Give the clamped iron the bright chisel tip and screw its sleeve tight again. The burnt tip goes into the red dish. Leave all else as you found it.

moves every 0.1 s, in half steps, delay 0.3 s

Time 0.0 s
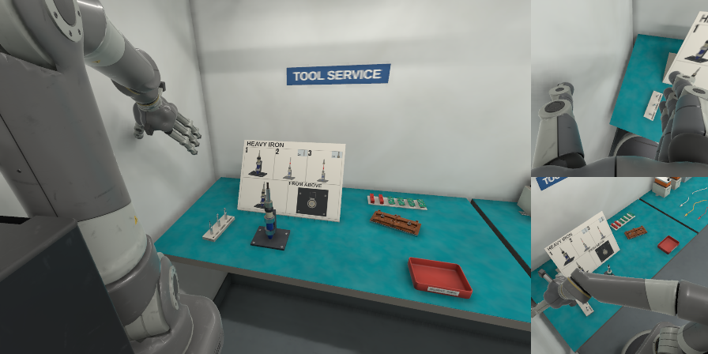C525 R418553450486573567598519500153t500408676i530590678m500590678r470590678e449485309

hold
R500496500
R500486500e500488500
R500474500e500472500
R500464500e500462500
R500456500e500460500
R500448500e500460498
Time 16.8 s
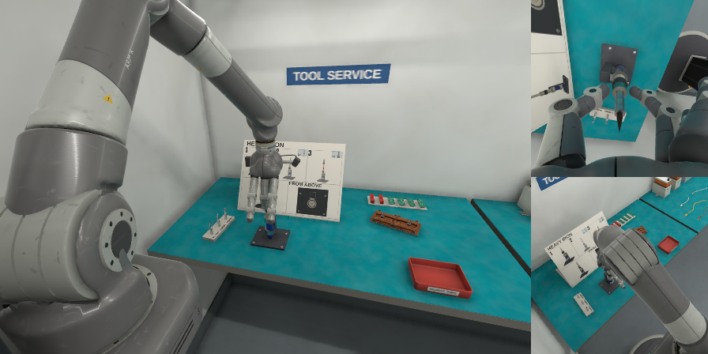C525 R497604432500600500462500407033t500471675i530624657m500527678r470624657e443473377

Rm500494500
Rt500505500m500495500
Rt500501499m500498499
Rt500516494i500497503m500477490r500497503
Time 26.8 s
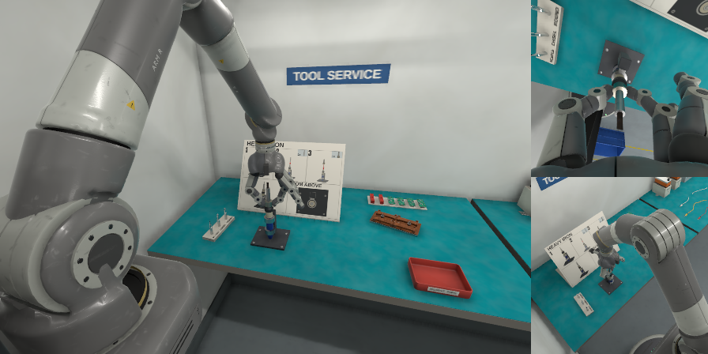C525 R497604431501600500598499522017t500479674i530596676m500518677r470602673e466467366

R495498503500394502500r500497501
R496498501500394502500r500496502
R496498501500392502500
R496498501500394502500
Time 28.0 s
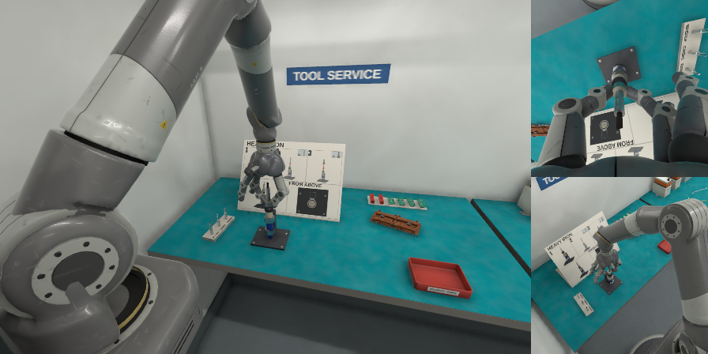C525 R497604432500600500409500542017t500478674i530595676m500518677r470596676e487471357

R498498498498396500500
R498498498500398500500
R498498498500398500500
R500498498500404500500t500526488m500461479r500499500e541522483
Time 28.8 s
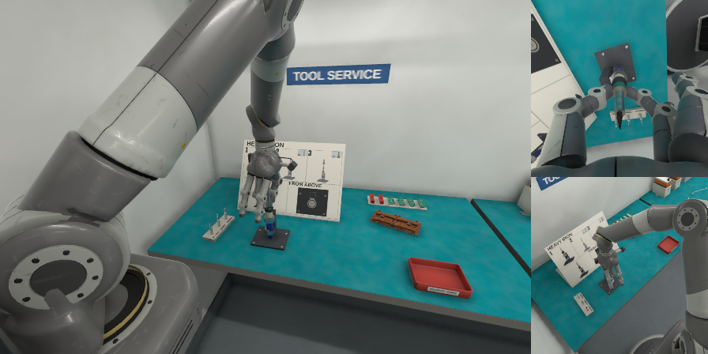C525 R497604432500600500448500414017t500478674i530595676m500518677r470595676e500477352

Rt500497500m500503499
hold
Rt500499500
R500500500500528500500i500509496m500503500r500508496
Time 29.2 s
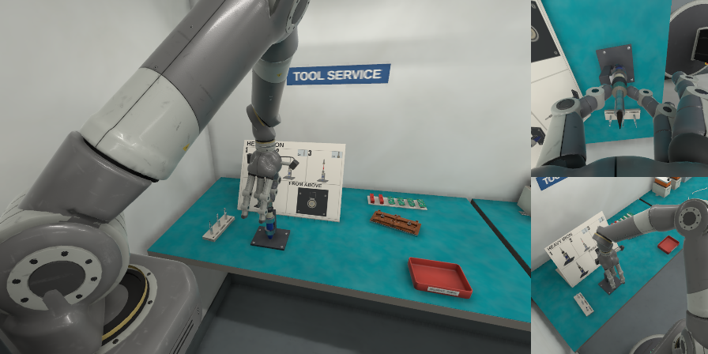C525 R497603432500600499453499412023t500475675i530595676m500521678r470596676e502478351

R500500500500570500500t500499501i500518490m500503501r500516491e489492504
R500500500500594500500t500498501i500523486m500503501r500521487
R500500498500602500500i500519487r500519487
R500500500500602498500t500498500i500513490
R498498500500602498500i500507494m500501500r500508493
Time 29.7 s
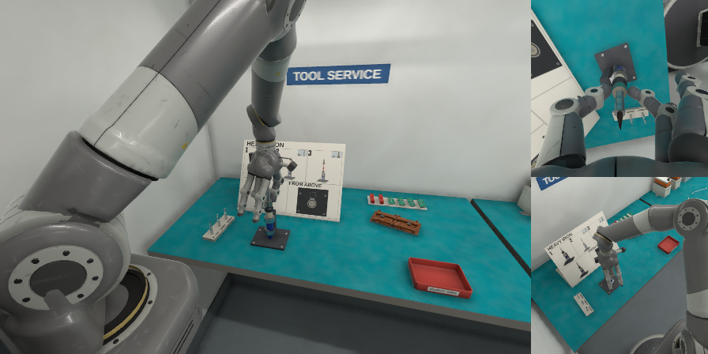C525 R497603432500600500425499433029t500473675i530606671m500525677r470606671e499476352

R500498500500602500500t500499500i500504496
R500498500500604500500r500503497
R500500498500606500500i500502499
R500500500500606500500e475490509
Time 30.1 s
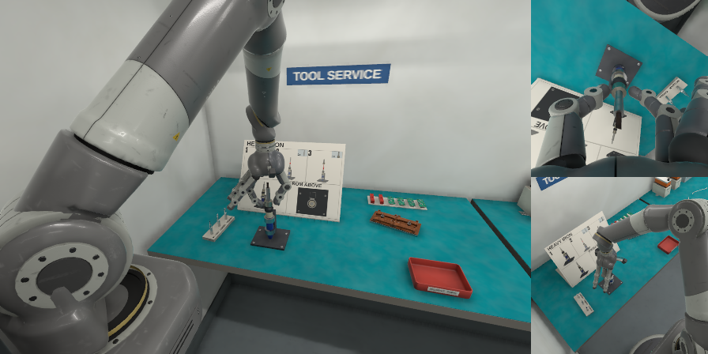C525 R497603432500600500400500506032t500471676i530623659m500526678r470622659e492472355

R500500500500606500500
R500500498500606500500
R498498500500606500500
R498498500500606500500
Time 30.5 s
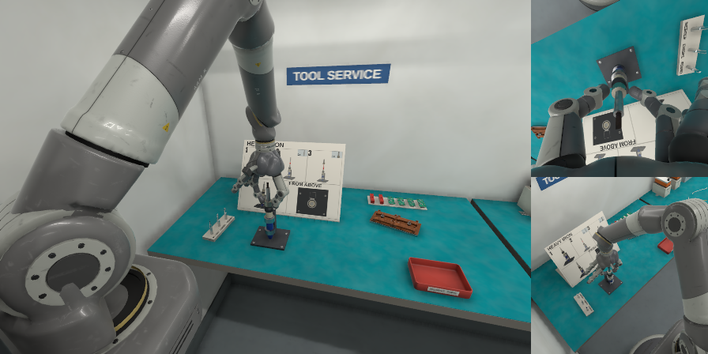C525 R497603432500600500429500570032t500471676i530625657m500527678r470624657e488471357

R500500500500606500500
R500500500500608500500
R500498500500606500500
R500498500500606500500
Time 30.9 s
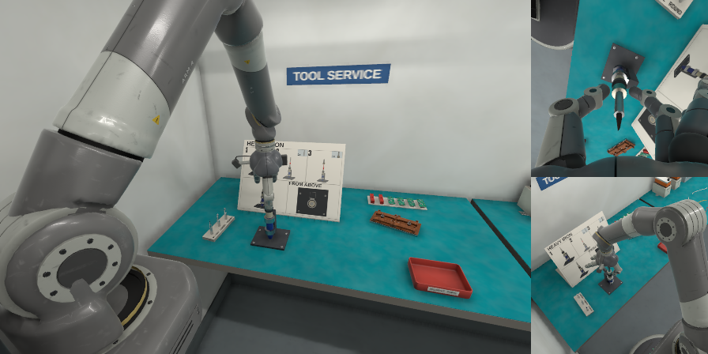C525 R497603432500600500504500600032t500471676i530625657m500527678r470624657e481468360

R500500500500606500500e475496511
R500500500500606498500
R500500500500606498500
R498498500500606500500
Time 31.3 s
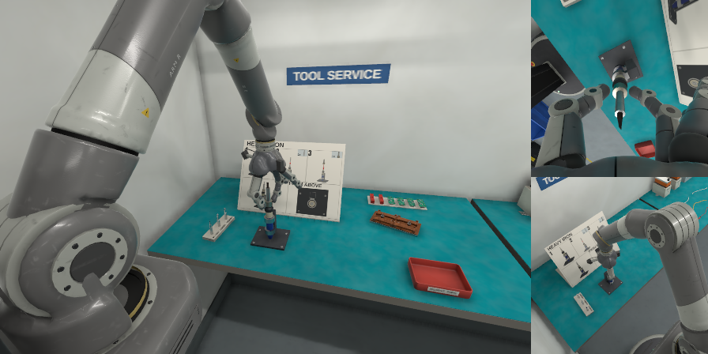C525 R497603432500600500583500556032t500471676i530625657m500527678r470624657e472467363

R500498500500606500500
R502500500500606500500
R500500500500606500500
R500500500500606498500e471504512
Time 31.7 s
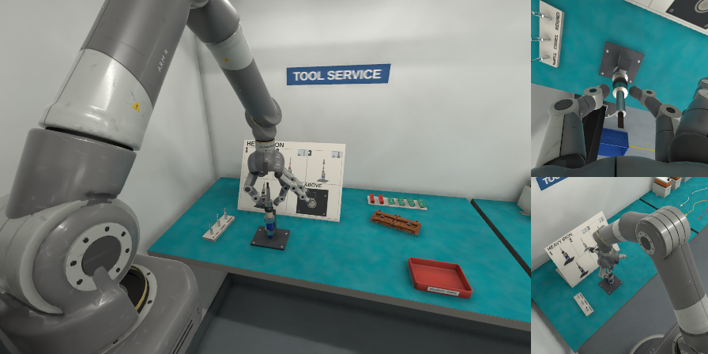C525 R497603432500600500597500477032t500471676i530625657m500527678r470624657e465467366

R500500500500606498500
R500500500500606500500
R500500500500606500500
R500500500500606500500
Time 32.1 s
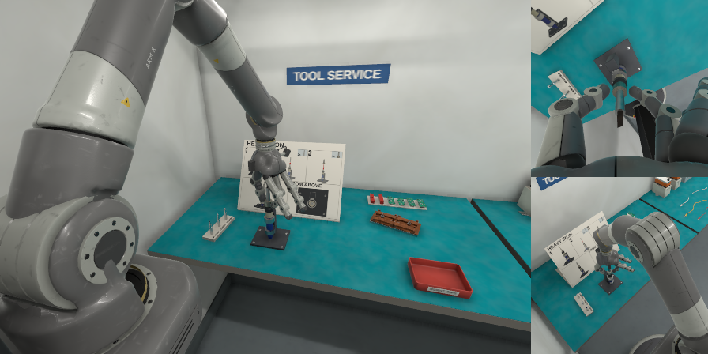C525 R497603432500600500548500413032t500471676i530625657m500527678r470624657e458468369

R498500500500606500500
R500500500498604500500
R500500500498588500500t500504500m500495500
R500500500500548500500
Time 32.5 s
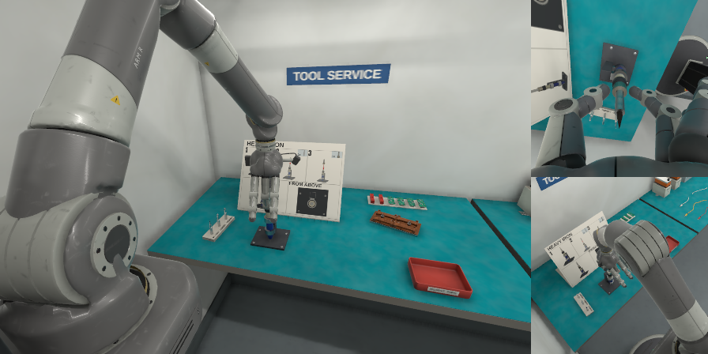C525 R497603432500600500468500405032t500471676i530625657m500527678r470624657e449470373

R500500498500516500500t500504500
Rt500504500m500495500
Rt500504500m500496500
Rt500504500
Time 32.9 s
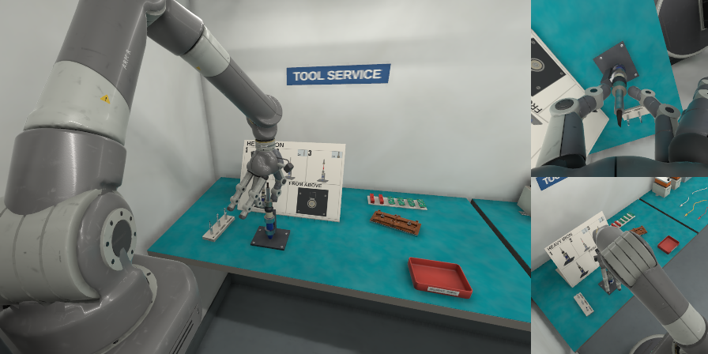C525 R496603432499600500425500434027t500473676i530625657m500524678r470624657e445472375

Rt500510497i500498502m500484494r500498502
R500500500500482500500t500523490i500494505m500465482r500493506
R500500500500440500500t500530485i500493506m500455473
R500498500500406500500t500527487i500493506m500460477r500492506
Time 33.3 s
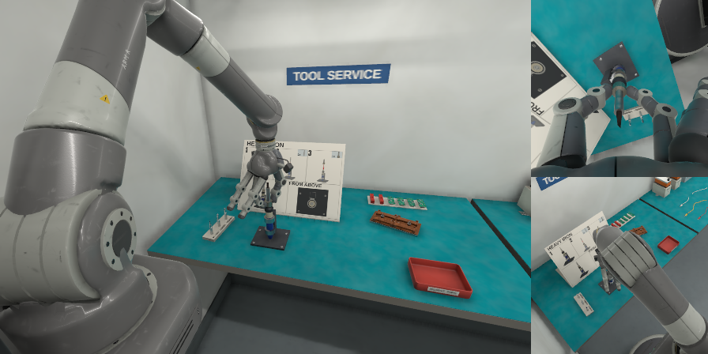C525 R497603432500600500424500434021t500477676i530625657m500520678r470624657e444472375

R500498500500394500500i500492506m500461479r500492506
R500498500502394500500t500525489i500492506m500462480r500492506
R500498500502394500500i500492506m500463480r500492505
R500498500500392500500t500524489i500492505r500492505
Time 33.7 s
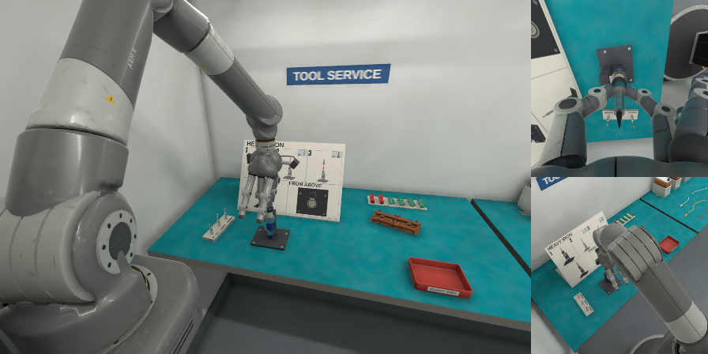C525 R497603432500600499477499403016t500479675i530616664m500518677r470615665e450470373

R500498502500394500500m500463481r500492505
R500498502500394500500i500497502r500492505
R500498502500392500500i500496502r500492504
R498498502500394502500
